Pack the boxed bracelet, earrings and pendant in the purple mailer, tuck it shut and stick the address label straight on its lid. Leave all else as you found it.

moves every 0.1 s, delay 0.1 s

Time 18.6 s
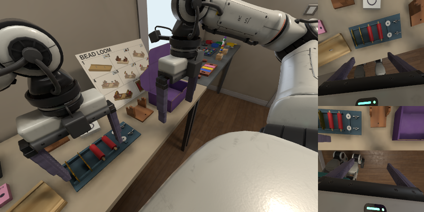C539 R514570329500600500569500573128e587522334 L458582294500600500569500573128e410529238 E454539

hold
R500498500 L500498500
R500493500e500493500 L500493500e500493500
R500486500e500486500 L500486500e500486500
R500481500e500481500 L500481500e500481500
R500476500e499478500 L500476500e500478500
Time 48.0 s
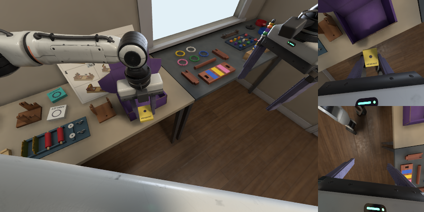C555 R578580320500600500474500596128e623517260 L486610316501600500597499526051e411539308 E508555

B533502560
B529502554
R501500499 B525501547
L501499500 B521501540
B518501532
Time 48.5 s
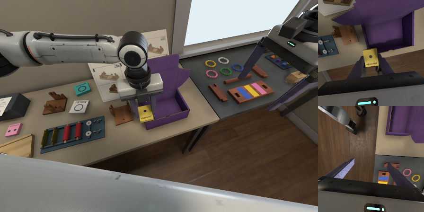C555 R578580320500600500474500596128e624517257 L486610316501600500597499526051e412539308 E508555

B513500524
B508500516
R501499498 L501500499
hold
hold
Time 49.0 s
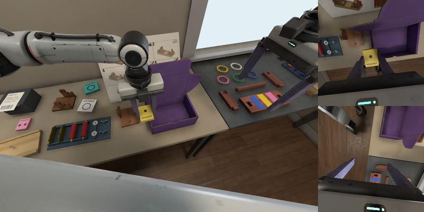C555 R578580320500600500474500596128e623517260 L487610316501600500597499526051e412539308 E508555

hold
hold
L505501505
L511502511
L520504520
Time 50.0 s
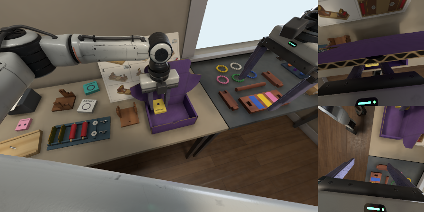C555 R578580320500600500474500596128e623517260 L500619330499600499597501526051e428545312 E508555

L500541501e502518498
L500539500e503516498
L500531500e503514498
L500523500e502511498
L500515500
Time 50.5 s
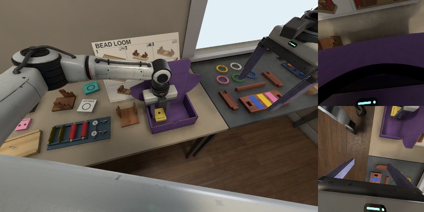C555 R578580320500600500474500596128e623517260 L500638331500600500597500526051e430553311 E508555

L500510500500500500507
L500506500
hold
L500501500
hold
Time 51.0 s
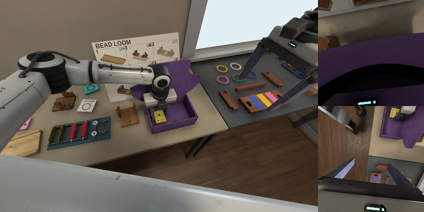C555 R578580320500600500474500596128e623517260 L500641331500600500597500526058e431555311 E508555

hold
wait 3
L500492500
L500481500
L500467500500500499500
L499457500500499499540
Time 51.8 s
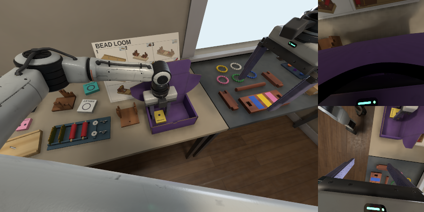C555 R578580320500600500474500596128e623517260 L500633331500600500597500526058e429551311 E508555

L490455497500499500540e485476501
L480461493500499500540e479477499
L466476490500499500533
L454490487501498501500
L449496488502498501500
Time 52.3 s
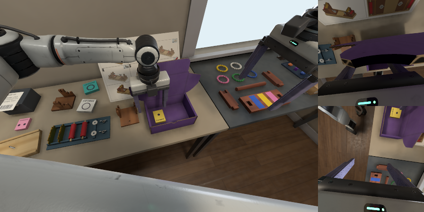C555 R578579320500600500474500596128e623517260 L486616326500600502596499528106e413541308 E508555

L448497490501498501500
L448497493501497501500e454494475
L447497496501497502500e458493473
L447497500502498502500e461496470
L447497504502498502500e463495468
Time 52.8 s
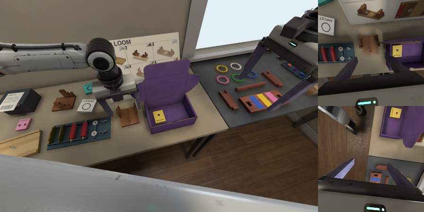C555 R578580320500600500474500596128e623517260 L458615323499600506595500533106e389540294 E508555

L448497508502497501500
L448497512502497501500
L449498517502497502500
L451499521502497502500
L454499525502497502500
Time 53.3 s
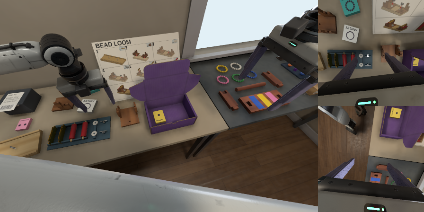C555 R578579320500600500474500596128e623517260 L433613329497600509593500537106e376539279 E508555

L456500529502497501500
L459501534503497501500
L462502538503497502500
L466504541503497502500e506498511
L471505544503497501500
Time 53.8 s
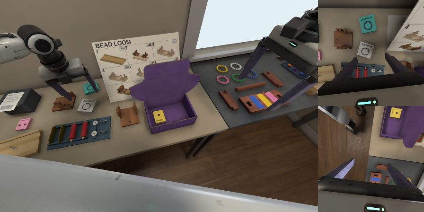C555 R578579320500600500474500596128e623517260 L408614349494599513590500543106e374539276 E508555

L475506547503497501500
L479508549503497502500
L484509550503497502500
L489509547503498502500
L493507536503498501500
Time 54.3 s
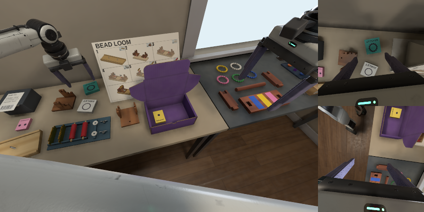C555 R578580320500600500474500596128e623517260 L397619374491598516588500547106e385542290 E508555

L496505523
L499502512
L501501506
hold
hold
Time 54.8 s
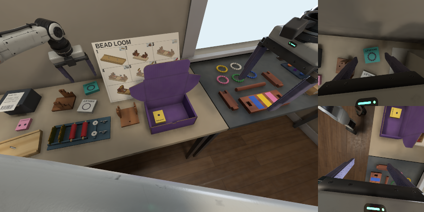C555 R578580320500600500474500596128e623517260 L396620381491598518588499548106e390543295 E508555

hold
hold
L500507500500500501497
L501515500
L501528500e505507503
L501536501501499500500
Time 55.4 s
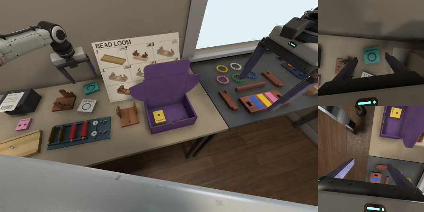C555 R578580320500600500474500596128e623517260 L396625381490598518588500548103e392545296 E508555

L501535501501499500497
L501529500
L500520500500500500497
L500513500
L500506500500500500497
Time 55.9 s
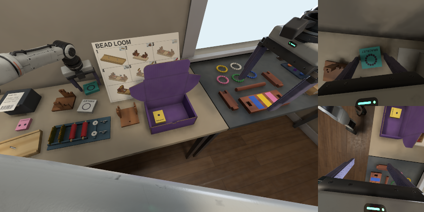C555 R578580320500600500474500596128e623517260 L396639381490598518587500549097e395551297 E508555

hold
L500500500500500500497
hold
L500500500500500500497
hold
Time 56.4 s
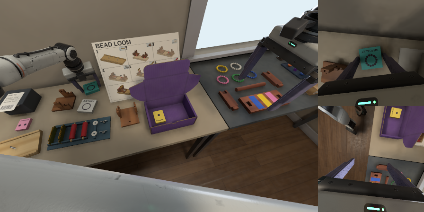C555 R578580320500600500474500596128e623517260 L396641381490598518587500549088e395552297 E508555

L500500500500500500497
hold
L500500500500500500497
hold
L500500500500500500497
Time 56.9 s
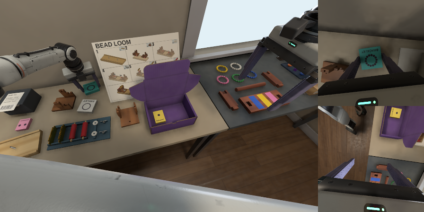C555 R578580320500600500474500596128e623517260 L396641381490598518587500549082e395552297 E508555

hold
L500500500500500500497
L500494500
L500486500
L498473498
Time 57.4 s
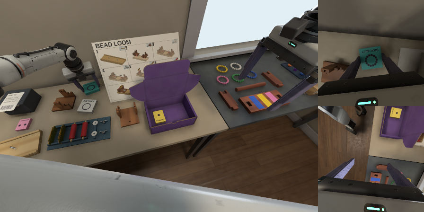C555 R578580320500600500474500596128e623517260 L396640381490598518587500549079e395551297 E508555

L495460494
L494452487500501500500
L496452480e475476480
L505461471500501500500
L518473463500501500500
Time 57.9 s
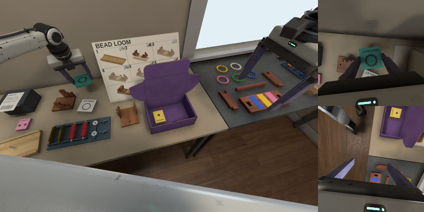C555 R578580320500600500474500596128e623517260 L394617374490598519588500548079e382540287 E508555

L527483459
L531488458499502500500
L533490458
L535490459499502500500
L536491459499502499500
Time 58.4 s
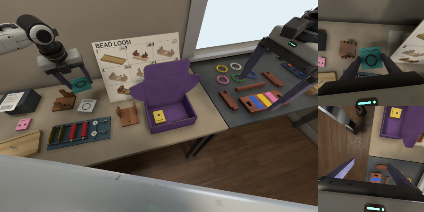C555 R578580320500600500474500596128e623517260 L410608352489597520589500546079e374537276 E508555

L537492460499502499500
Re500500500 L539492462499502499500e501495501
L540492463499503500500
L542494465499503500500
L544495467499503499500
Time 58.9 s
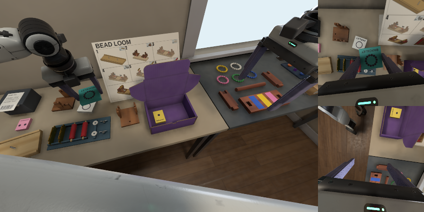C555 R578580320500600500474500596128e623517260 L431603332490597521591500541079e375536277 E508555

L546496470
L548497474499503500500e526493532
L550499478499503500500e532495536
L551500482499503500500e538497537
L553502487499503499500e544499536
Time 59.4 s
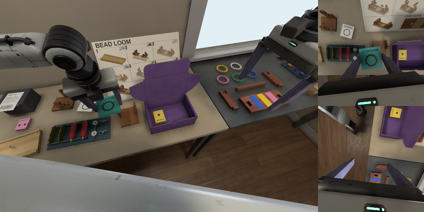C555 R578579320500600500474500596128e623517260 L454602319491597520593500538079e386534291 E508555

L553504492499503499500e550501533
L554506497500503499500e553503529
L554507502500503499500e552503523
Re500502500 L553508506500503499500e551504518
L552509510500503500500e551504514
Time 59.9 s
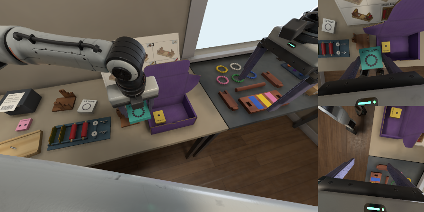C555 R578579320500600500474500596128e623516260 L485604316493598520595501532079e419534310 E508555

L551510513500503499500
L550512515500503499500
L549511518501503499500
L548512519
L539510516501502499500
